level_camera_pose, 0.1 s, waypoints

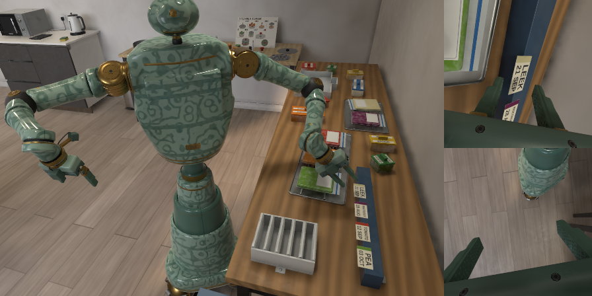R -506 608 762, 7 94 34, 98 0 -22, 110. L 427 742 862, 67 71 -22, 67 -71 -21, 44. Base. Camera 1702, -3 55 83, 100 6 0
R374652441507594534598500478110 L607686465567571478567429479044 B500500500

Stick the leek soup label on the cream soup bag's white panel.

R374652440508594533598500479110 L609688464567571478567429479044
